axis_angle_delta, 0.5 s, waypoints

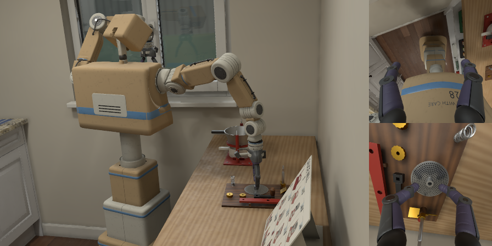R -16 -649 48, 0 0 -100, 90 44 0, 41, tips 0 -33 146, 0 25 147. L 281 38 422, 0 0 -100, 0 -100 0, 126, tips 0 75 146, 0 -74 147. Base. Camera -1490 -1182 783, 83 48 -29, 48 -87 -7

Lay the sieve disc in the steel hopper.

right position: -0.1 0.1 -0.7; rotation: -0.77 0.64 0.00 0.2; gripper: 3.2; thumb: 0.0 0.8 0.0; index: 0.0 -0.1 0.0
left position: 0.0 0.0 0.0
base: 0.0 0.0 0.0
